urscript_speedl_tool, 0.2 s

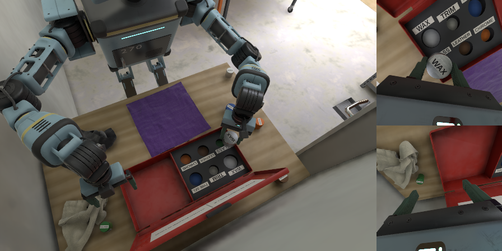R -195 692 101, 13 96 -24, 90 -1 45, 110. L 200 744 321, -9 97 -23, -95 -1 32, 57. Base. Camera 1690, 4 89 45, 100 -5 0

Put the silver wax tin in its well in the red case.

speedl(in_tool([0.000, 0.000, 0.000, 0.00, 0.00, 0.00]), a=5) # right
rq_move(0) # right
speedl(in_tool([0.137, -0.071, 0.066, 0.00, 0.00, 0.00]), a=5) # left
rq_move(147) # left
set_base([0.000, 0.000, 0.00])
